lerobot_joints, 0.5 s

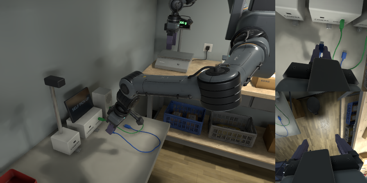R joints 159 3 -134 113 -27 50 -158, 391 -19 348, 0 0 -100, 0 -100 0, 94. L joints 65 77 -81 99 -51 -13 100, 516 468 64, 42 -3 -91, -9 -100 0, 16. Torso joints 512. Base. Camera 170 1040 603, 33 -82 -46, -93 -38 2
{"right_j1.pos": 158.7, "right_j2.pos": 2.7, "right_j3.pos": -134.4, "right_j4.pos": 113.0, "right_j5.pos": -27.0, "right_j6.pos": 50.4, "right_j7.pos": -158.4, "right_grip.pos": 100, "left_j1.pos": 65.1, "left_j2.pos": 77.4, "left_j3.pos": -80.7, "left_j4.pos": 99.1, "left_j5.pos": -51.1, "left_j6.pos": -13.4, "left_j7.pos": 100.5, "left_grip.pos": 17, "t1.pos": 511.8, "forward.pos": 0.0, "left.pos": 0.0, "turn_left.pos": 0.0}

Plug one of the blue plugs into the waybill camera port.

{"right_j1.pos": 158.7, "right_j2.pos": 2.7, "right_j3.pos": -134.4, "right_j4.pos": 112.9, "right_j5.pos": -27.0, "right_j6.pos": 50.4, "right_j7.pos": -158.4, "right_grip.pos": 100, "left_j1.pos": 68.1, "left_j2.pos": 71.0, "left_j3.pos": -78.4, "left_j4.pos": 85.9, "left_j5.pos": -56.0, "left_j6.pos": -11.2, "left_j7.pos": 99.3, "left_grip.pos": 0, "t1.pos": 511.8, "forward.pos": -0.1, "left.pos": -0.1, "turn_left.pos": 0.0}
